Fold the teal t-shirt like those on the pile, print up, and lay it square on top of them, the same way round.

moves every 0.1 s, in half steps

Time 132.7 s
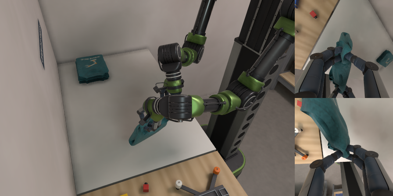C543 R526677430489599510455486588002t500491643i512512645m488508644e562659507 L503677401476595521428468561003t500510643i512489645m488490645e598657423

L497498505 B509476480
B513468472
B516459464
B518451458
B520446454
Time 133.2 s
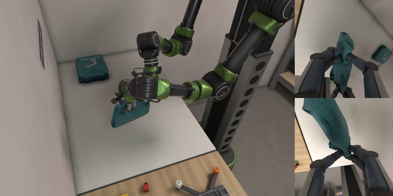C543 R505677452490599511464486592002t500491643i512512645m488508644e547659529 L479678426478595523434468568003t500510643i512489645m488490645e573657441

B521442450
B521439447
B522438446
B522438446
R502498502 B521440448
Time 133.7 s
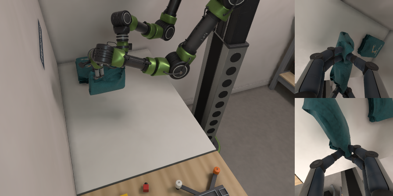C543 R469677507492599513484486598001t500491643i512512645m488507644e528659569 L438677487484595527450468581003t500510643i512489645m488490645e536657478

B520444452
B519449456
B516456461
B513464468
B511472476
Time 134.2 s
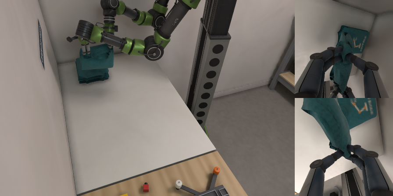C543 R450677552495599513500487599001t500491643i512512645m488507644e519659603 L416677538488595529464469588003t500510643i512489645m488490645e512657512

B508481484
B503491492
Rm500488495
hold
hold
